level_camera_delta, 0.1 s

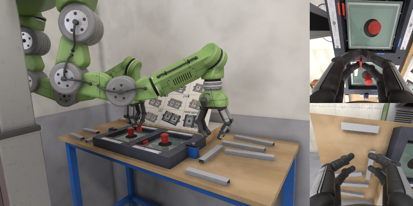R 186 230 703, 0 100 0, -84 0 55, 32, tips 18 -24 147, 18 24 146, -18 24 147, -18 -24 147. L -101 239 944, 0 100 1, 65 -1 76, 0, tips 18 8 146, 18 -5 146, -18 -10 147, -18 8 147. Base. Camera 351, -1 16 99, 100 7 0

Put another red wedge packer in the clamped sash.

R500500500500500500499t500500501i500500500m500500500r500500500 L511508444499500500500t500498499i500503498m500506498r500494497 B500500500
